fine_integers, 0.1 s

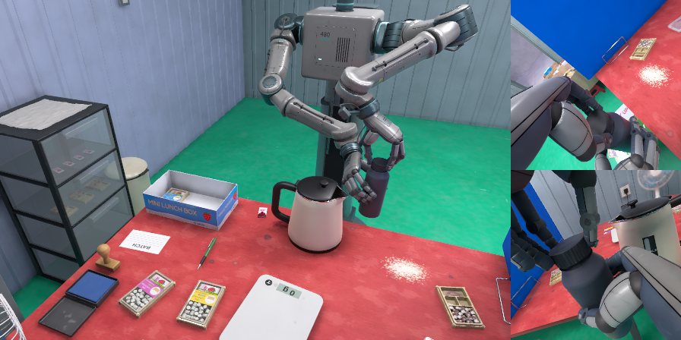R 570 291 97, 26 85 -47, 96 -27 5, 50, tips 15 14 123, 21 80 123, 4 78 123, -12 80 119, -28 78 107. L 566 287 184, 0 -1 -100, -5 -100 1, 36, tips 16 -21 122, 23 -70 123, 4 -72 124, -12 -64 119, -28 -65 108. Camera 1453 394 677, -75 -41 -52, -48 88 -2
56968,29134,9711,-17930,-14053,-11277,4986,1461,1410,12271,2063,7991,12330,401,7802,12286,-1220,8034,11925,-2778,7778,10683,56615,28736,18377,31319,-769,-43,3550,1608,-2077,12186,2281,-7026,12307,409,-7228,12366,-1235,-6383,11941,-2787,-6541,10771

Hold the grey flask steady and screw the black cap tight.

56961,29024,9785,-17922,-14006,-11254,3532,1984,6107,10168,2072,5874,12117,494,6241,11872,-1219,7216,11858,-2778,7784,10682,56601,28719,18489,30690,-6421,78,2097,2073,-6502,9976,2026,-4180,11400,448,-5301,11721,-1235,-6352,11935,-2790,-6534,10772
